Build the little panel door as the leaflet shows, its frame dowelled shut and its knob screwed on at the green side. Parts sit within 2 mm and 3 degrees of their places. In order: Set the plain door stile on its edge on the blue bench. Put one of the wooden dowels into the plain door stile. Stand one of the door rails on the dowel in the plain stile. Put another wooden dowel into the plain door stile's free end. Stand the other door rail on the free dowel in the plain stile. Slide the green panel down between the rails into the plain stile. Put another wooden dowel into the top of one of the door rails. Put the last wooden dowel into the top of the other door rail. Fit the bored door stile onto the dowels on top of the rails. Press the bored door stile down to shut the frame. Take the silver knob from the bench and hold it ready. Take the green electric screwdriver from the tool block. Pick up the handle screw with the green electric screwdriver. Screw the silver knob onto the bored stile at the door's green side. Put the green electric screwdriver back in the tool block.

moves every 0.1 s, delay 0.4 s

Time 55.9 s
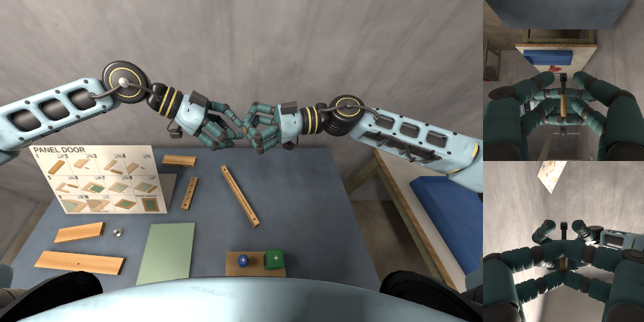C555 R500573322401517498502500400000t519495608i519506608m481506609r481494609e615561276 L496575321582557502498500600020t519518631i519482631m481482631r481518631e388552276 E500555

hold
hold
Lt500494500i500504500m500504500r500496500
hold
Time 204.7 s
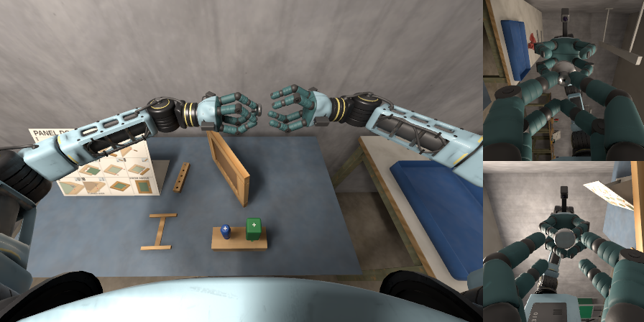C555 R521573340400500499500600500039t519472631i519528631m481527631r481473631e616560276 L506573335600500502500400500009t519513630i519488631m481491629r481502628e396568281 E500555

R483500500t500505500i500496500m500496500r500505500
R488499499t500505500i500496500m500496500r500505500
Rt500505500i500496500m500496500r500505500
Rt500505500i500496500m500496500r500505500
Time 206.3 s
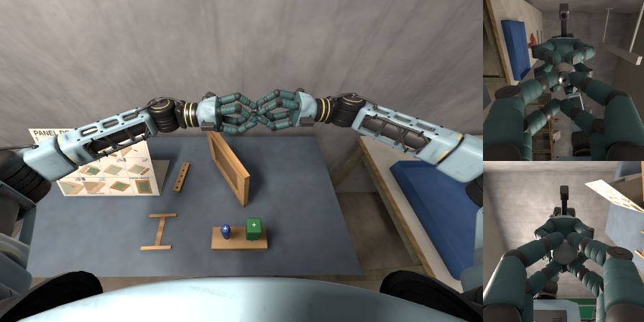C555 R513573340400499498499600500002t519493630i519512630m481512630r481491630e612562279 L507574335600501502501400500008t519512630i519488631m481491629r481502628e396568281 E500555

L499499498t500497499i500505498m500503498r500497498
L498499498t500501500i500499500m500499500r500501500
Lt500503500i500497500m500497500r500503500
L496499499t500505500i500496500m500495500r500505500
R500499499 L486500499t500518500i500484499m500483501r500523501
L477501497503501501500t500521501i500477499m500477502r500529502
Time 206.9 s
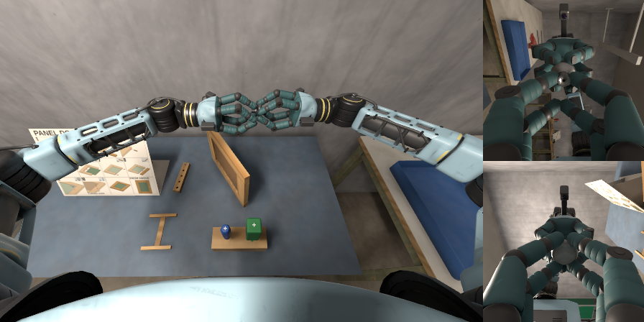C555 R513573340400499498499600500002t519493630i519512630m481512630r481491630e612562279 L506574335600501502501400500009t519513630i519487631m481491629r481502629e396568281 E500555

L476506487514504508500i500482500r500526502
L483512476527508517500t500508500i500490500m500487501r500516501
L493518466540511525500i500497500m500494500
L502522460547514530500
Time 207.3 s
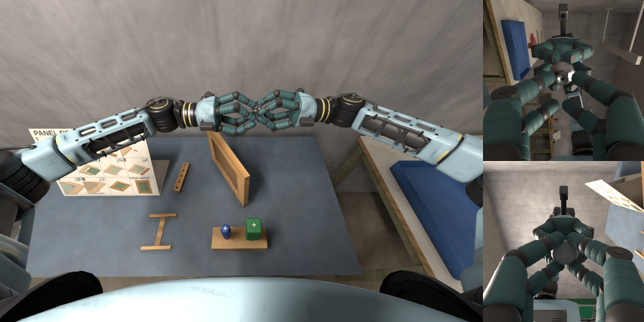C555 R513574340400499498499600500002t519493630i519512630m481512630r481491630e612562279 L505573335600500502500400500022t519519631i519481631m481485630r481509629e395568281 E500555

L506524458550517532500r500502500e496465502
L508524456550521532500e499463505
Re499497502 L508524456548525532500
L509525456546530532500
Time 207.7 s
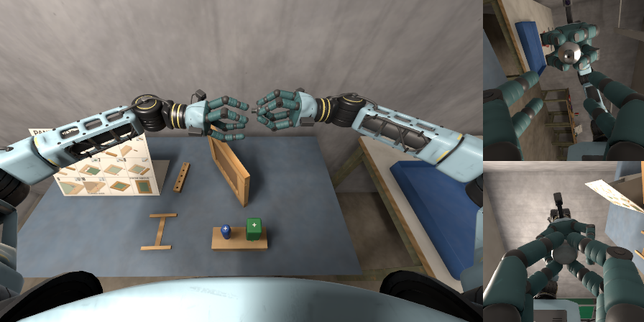C555 R513573340400499498499600500002t519493630i519512630m481512630r481491630e613562279 L500577330599514498514403478055t519536631i519464631m481465631r481534631e391564277 E500555

L509525456543534532500
L509526457540538533500
L510526457536541533500
L510526456532544533500
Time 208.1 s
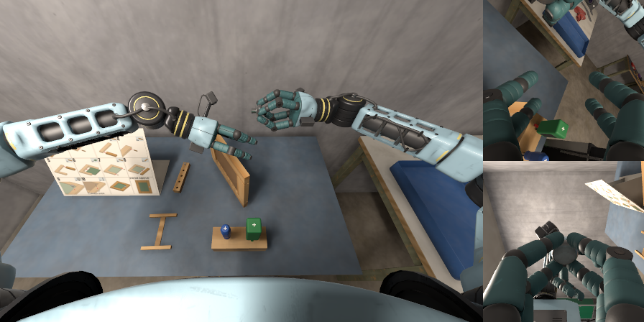C555 R513573340400499498499600500002t519493630i519512630m481512630r481491630e612562280 L502585316587549496532437429056t519536631i519464631m481464631r481536631e389553277 E500555

L510526456528547532500e562470534
L510526456523550532500e572471532
L510527456519551532500
L509529458516549532500
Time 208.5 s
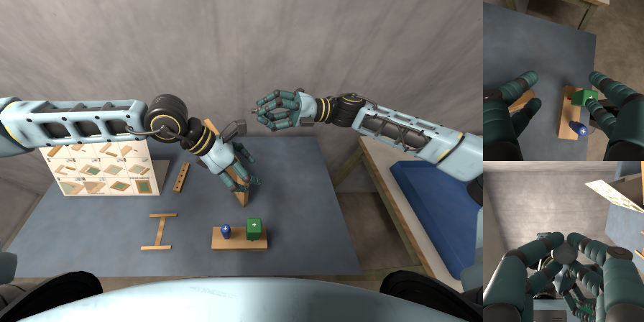C555 R513574340400499498499600500002t519493630i519512630m481512630r481491630e612561280 L505595303562579495512485402056t519536631i519464631m481464631r481536631e397543285 E500555

L507532466512539525500
Ri501490496m501491497r501511495 L504534476508526517500
L501526486504514509500
L499516493
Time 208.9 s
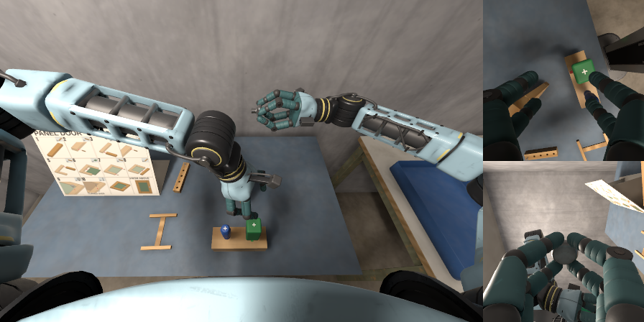C555 R513574340400499498499600500002t519493630i519512630m481512630r481491630e612561280 L507603289528596496461507408056t519536631i519464631m481464631r481536631e418534296 E500555

hold
Ri501489495m501491496r501510495
hold
hold
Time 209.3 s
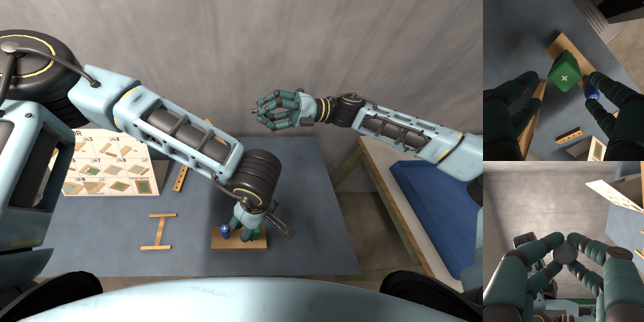C555 R513574340400499498499600500002t519493630i519512630m481512630r481491630e611561280 L508614281504600501431503428056t519536631i519464631m481464631r481536631e437533300 E500555

L501508499499500501500t500495500i500505500m500505500r500495500
L501518500499499502500
Ri501490495m501491496r501510495 L501526500499499502500t500495500i500505500m500505500r500495500
Ri501490495m501491496r501510495 L500530500499499502500t500495500i500505500m500505500r500495500
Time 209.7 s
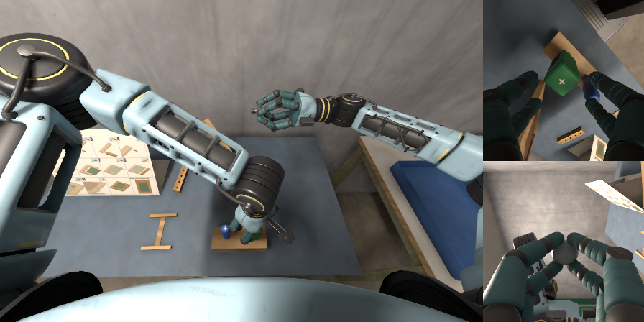C555 R513574340400499498499600500002t519493630i519512630m481512630r481492630e612561280 L509615281502600501429502429056t519536631i519464631m481464631r481536631e439533300 E500555

Ri501490495m501491496r501510495 L500531499t500495500i500505500m500505500r500495500
Ri501489496m501491497r501510496 L499531499t500495500i500505500m500505500r500495500
Ri501489496m501491497r501510496 L499530499t500495500i500505500m500505500r500495500
Ri501489496m501491497r501510496 L499527499t500495500i500505500m500505500r500495500
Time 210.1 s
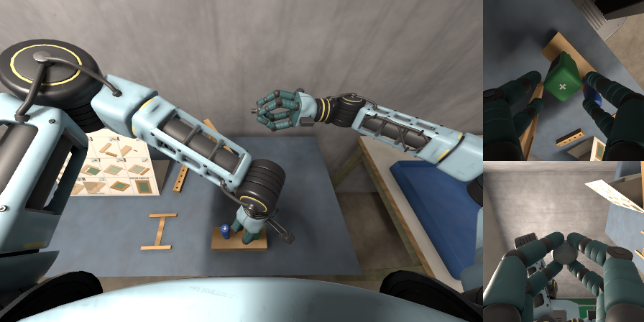C555 R513574340400499498499600500002t519493630i519512630m481512630r481491630e612561280 L509620281501600500430501429047t519531631i519468631m481468631r481532631e441536301 E500555

Ri501489495m501491496r501510495 L498519499t500495500i500505500m500505500r500495500
Ri501489495m501491496r501510495 Lt500495500i500505500m500505500r500495500
Ri501489495m501491496r501510495 Lt500495500i500505500m500505500r500495500
Ri501489495m501491496r501510495 Lt500495500i500505500m500505500r500495500
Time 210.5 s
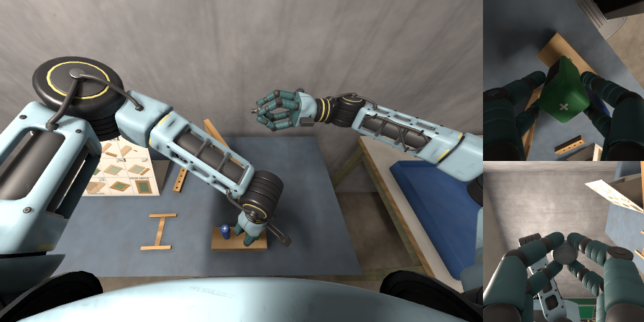C555 R513574340400499498499600500002t519493630i519512630m481512630r481491630e612561280 L509629281499600499430499429036t519526631i519473631m481473631r481527631e444541302 E500555

Ri501489495m502491496r501510495 Lt500501500i500502500m500500499r500499500
Ri502489495m502491496r502510495 Lt500490496i500516494m500517494r500484494
Ri502489495m502491496r502510495 Lt500479490i500532484m500533484r500469484
Ri502489495m502491497r502510495 Lt500471485i500541474m500542474r500459474
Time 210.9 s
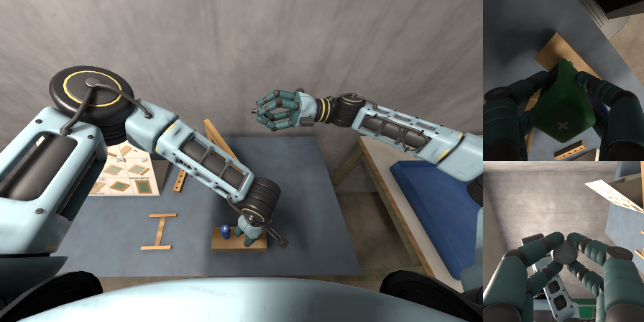C555 R513574340400499498499600500002t519493630i519512630m481512630r481492630e612561280 L509634281500600499430499429025t519520631i519479631m481478631r481521631e445544302 E500555

Ri502489495m502491497r502510495 Lt500473486i500539475m500540475
Ri502489495m502491497r502510495 Li500538476
Ri502489495m502491496r502510495 Lt499475487
Ri502489495m502491496r502510495
Ri502489495m502491496r502510495
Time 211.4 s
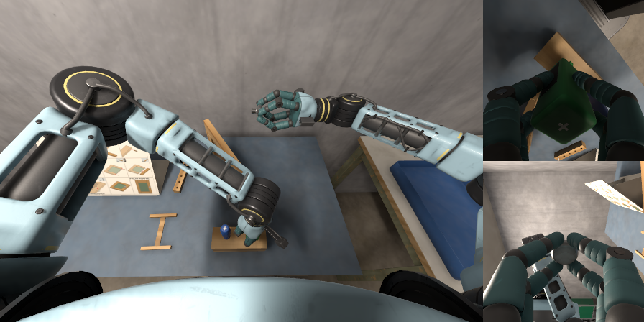C555 R513574340400499498499600500002t519493630i519512630m481512630r481492630e612561280 L509634281500600499430499429018t519517630i519482630m481482630r481518630e445544302 E500555

Rt498505498i502489496m502491497r502510496
Ri502489496m502491497r502510496
Ri502489496m502491497r502510496
Ri502489495m502491496r502510495
Ri502489495m502490496r502510495
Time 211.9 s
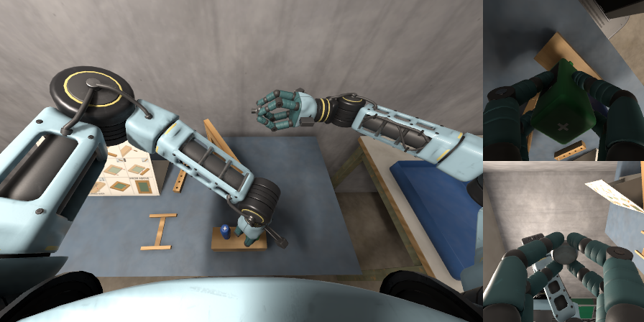C555 R513574340400499498499600500002t519493630i519512630m481512630r481492630e612561280 L509634281500600499430499429018t520516630i519482630m481482630r481518630e445544302 E500555

Ri502489495m502490496r502510495
Ri502490495m502491496r502510495
Rt499506497i502489495m502491496r502510495 L499491499
Ri502490495m502491496r502510495 L499477499e493485499
Ri502489495m502491496r502510495 L498461499e490476497
Ri502489495m502491496r502510495 L498448499
Ri502489496m502490497r502509496 L493441504
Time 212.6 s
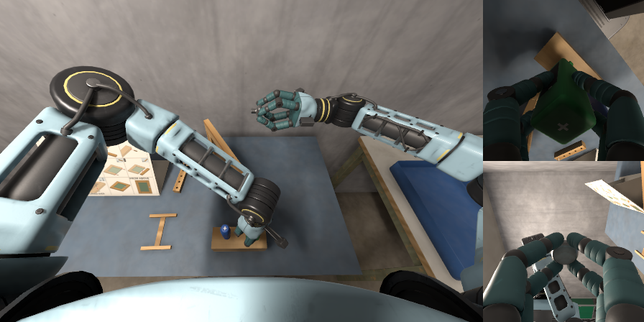C555 R513574340400499498499600500002t519493630i519511630m481512630r481492630e612561280 L509635281500600499430499429018t520516630i519482630m481482630r481518630e445544302 E500555

Ri502489495m502490497r502509496 L485439513
Ri502489495m502490497r502509496 L474442525
Ri502489495m502490496r502509496 L464446536
Ri502489495m502490496r502510496 L457449543
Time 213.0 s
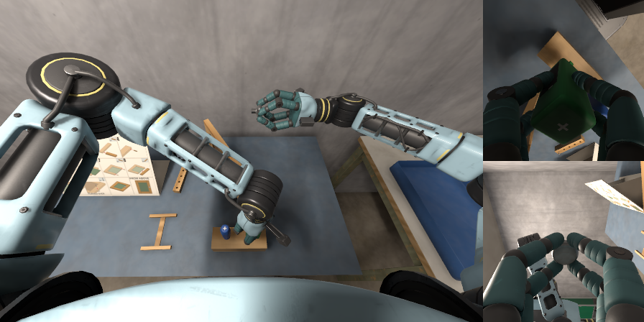C555 R513574340400499498499600500002t519493630i519511630m481512630r481492630e612561280 L509625281500600499430500428018t520516630i519482630m481482630r481518630e443538301 E500555

Ri502489495m502490496r502510496 L454450547500499500500
Ri502489495m502490496r502510495 L453451548500496500500
Ri502489495m502490496r502510495 L453451548500492501500
Rt499505498i502489495m502490496r502510495 L453451548500485501500e462490477
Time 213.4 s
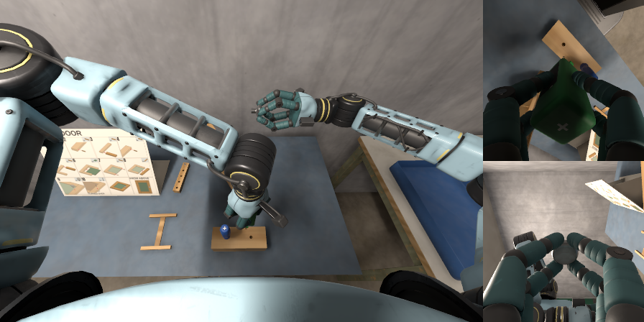C555 R513574340400499498499600500002t519493630i519511630m481512630r481492630e612561280 L503607287500600499430500429018t520516629i519482630m481482630r481518630e430530299 E500555

Ri502489495m502490496r502510495 L453451548500478501500e469489477
Ri502489495m502490496r502510495 L451457550501470501500e474492480
Ri502489495m502490496r502510495 L449469552501464501500e479497484
Ri502489495m502490496r502510495 L448489553501460501500i501538475m501539475r501461475e482503489
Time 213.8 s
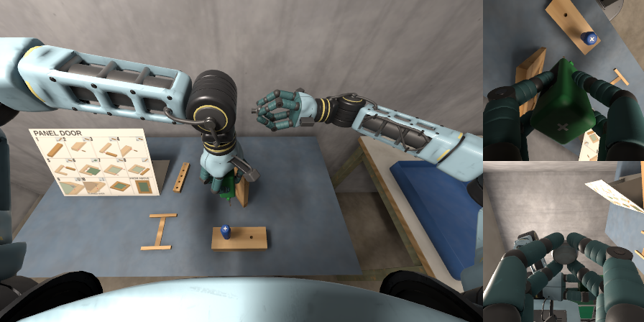C555 R513574340400499498499600500002t519493630i519511630m481512630r481492630e612561280 L489592302501600499432500426018t520516629i519482630m481482630r481518630e414527292 E500555

Ri502489495m502490496r502510495 L449513552500460501500e485510494
Ri502489495m502490496r502510495 L450532550501460501500e488516498
Ri502489495m502490496r502510495 L452544547501461501500e491521502
Ri502489495m502490496r502510496 L453550546501462501500e495522505
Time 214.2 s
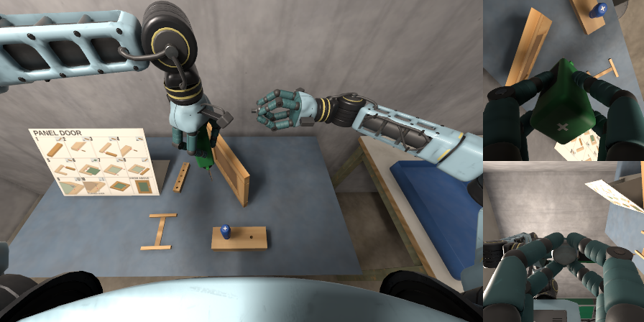C555 R513573340400499498499600500002t519493630i519511630m481512630r481492630e612561280 L474579317500600499455499411018t520516629i519482630m481482630r481518630e405524285 E500555

Ri502489495m502490496r502510496 L454552545501462501500t498476488i501538475m501539475r501461475e499523508
Ri502489495m502490496r502510496 L454553545501463501500i501538475m501539475r501461475e503523510
Ri502490495m502490496r502510495 L455553545501463501500i501538475m501539475r501461475e507524512
Ri502490495m502490496r502510495 L455552545501463501500i501538475m501539475r501461475
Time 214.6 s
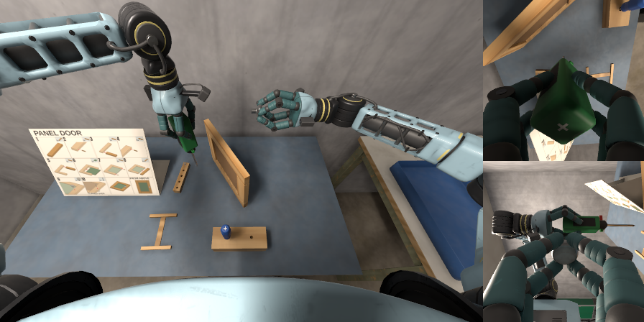C555 R513574340400499498499600500002t519493630i519511630m481512630r481492630e612561280 L459585333501600499496499400018t520516629i519482630m481482630r481518630e400528283 E500555

Ri502490495m502490496r502510495 L455552544501463501500i501538476m501539475r501461475
Ri502490495m502490496r502510495 L461550537502468501500i501538476m501539475r501461475
Ri502490496m502490496r502510496 L471547527502477501500i501538475m501539475r501461475
Ri502490496m502490496r502510496 L483536515502486501500i501538475m501539475r501461475
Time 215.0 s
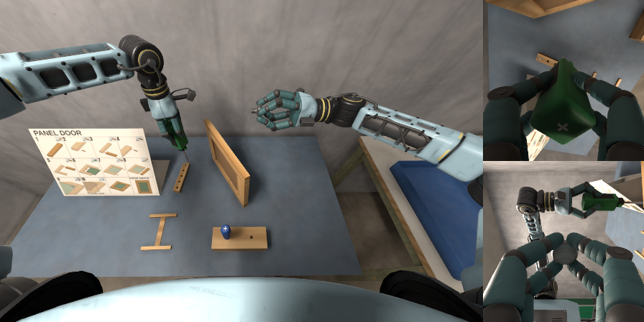C555 R513573340400499498499600500002t519493630i519511630m481512630r481491630e613561279 L445601347501600499535498406018t519516630i519482630m481482630r481518630e400535286 E500555

Ri502490496m502490496r502510496 L491522506i501538475m501539475r501461475
Ri502490496m502490496r502510495 L496510501i501538475m501539475r501461475
Ri502489496m502490496r502510495 Li501538475m501539475r501461475
Ri502490496m502490496r502510495 Li501538475m501539475r501461475
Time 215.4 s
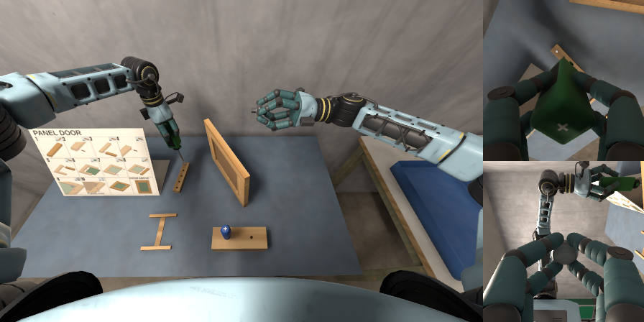C555 R513573340400499498499600500002t519493630i519511629m481512630r481492630e613561279 L433617359501600499565498424018t519516630i519482630m481482630r481518630e405543290 E500555

Ri502489496m502490496r502510496 Li501538475m501539475r501461475
Ri502490495m502490496r502510495 Li501538475m501539475r501461475
Ri502490495m502490496r502510495 Li501538475m501539475r501461475
Ri502490495m502490496r502510495 Li501538475m501539475r501461475
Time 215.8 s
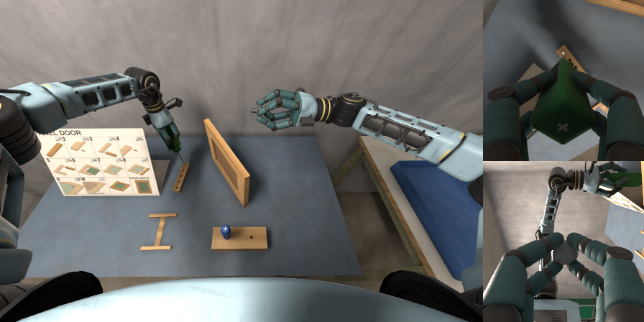C555 R513573340400499498499600500002t519493630i519511630m481512630r481492630e613561279 L431623361500600500570500428018t519516630i519482630m481482630r481518630e406546291 E500555

Ri502490496m502490496r502510496 Li502538475m502539475r501461475
Ri502490496m502490496r502510496 Li502538475m502539475r502461475
Ri502490496m502490496r502510496 L501498498i502538475m502539475r502461475
Ri502490496m502490496r502510495 Li502538475m502539475r502461475
Ri502490496m502490496r502510495 Li502538475m502539475r502461475
Ri502490496m502490496r502510495 Li502538475m502539475r502461475
Ri502490496m502490496r502510495 Li502538475m502539475r502461475
Ri502490496m502490496r502510496 Li502538475m502539475r502461475
Ri502490496m502490496r502510496 Li502538475m502539475r502461475
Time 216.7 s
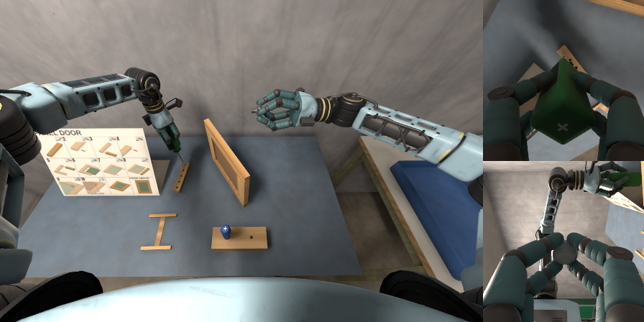C555 R513573340400499498499600500002t519493630i519511630m481512630r481491630e613561279 L431623361500600500570500428018t519516630i519482630m481482630r481518630e406547291 E500555

Ri502490496m502490496r502510496 L500499499i502538475m502539475r502461475
Ri502490496m502490496r502510495 L501503500i502538475m502539475r502461475
Ri502490496m502490496r502510495 L502507502i502538475m502539475r502461475
Ri502490496m502490496r502510495 L502510502i502538475m502539475r502461475
Ri502490496m502490496r502510495 L502510501i502538475m502539475r502461475
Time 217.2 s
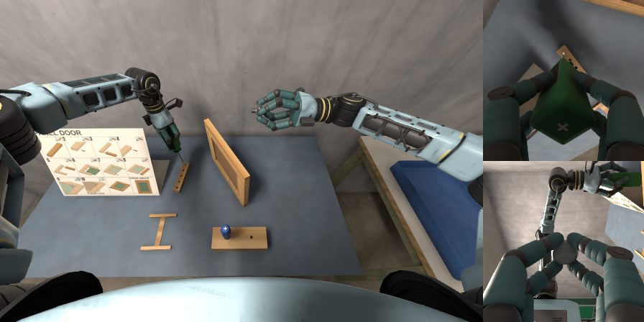C555 R513573340400499498499600500002t519493630i519511630m481512630r481491630e613561279 L431623361500600500570500428018t519516630i519482630m481482630r481518630e406547291 E500555

Ri502490496m502490496r502510495 L501508500i502538475m502539475r502461475
Ri502490496m502490496r502510495 L500506499i502538475m502539475r502461475
Ri502490496m502490496r502510496 L500505498i502538475m502539475r502461475
Ri502490496m502490496r502510496 L500504498i502538475m502539475r502461475
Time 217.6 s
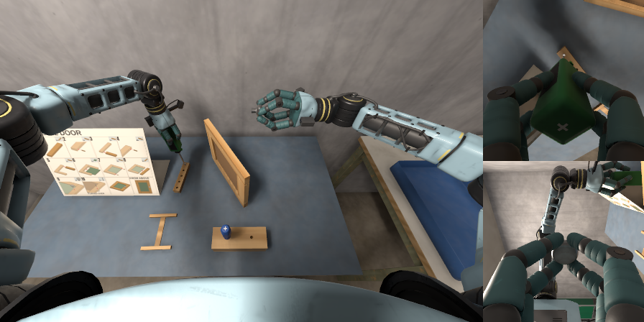C555 R513573340400499498499600500002t519493630i519512630m481512630r481492630e613561279 L431626362500600500570500428018t519516630i519482630m481482630r481518630e407548292 E500555

Ri502490496m502490496r502510496 Li502538476m502539475r502461475
Ri502490496m502490496r502510495 L500501499i502538476m502539475r502461475
Ri502490496m502490496r502510495 L499496499i502538476m502539475r502461475
Ri502490496m502490496r502510495 L499490499i502538476m502539475r502461475
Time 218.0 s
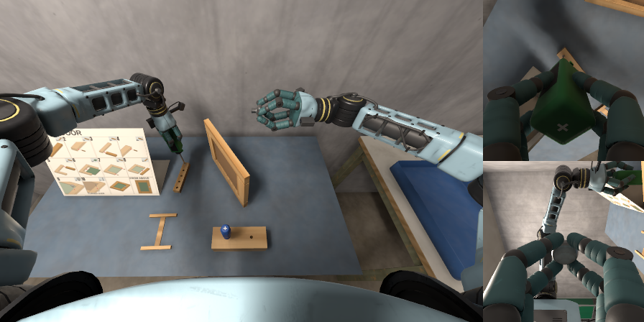C555 R513573340400499498499600500002t519493630i519512630m481512630r481492630e612561280 L431628363500600500570500428018t519516630i519482630m481482630r481518630e408549293 E500555

Ri502490496m502490496r502510495 L499484498i502538476m502539475r502461475
Ri502490496m502490496r502510495 L500478498i502538476m502539475r502461475
Ri502490496m502490496r502510495 L501475497i502538476m502539475r502461475
Ri502490496m502490496r502510495 L501475498i502538476m502539475r502461475
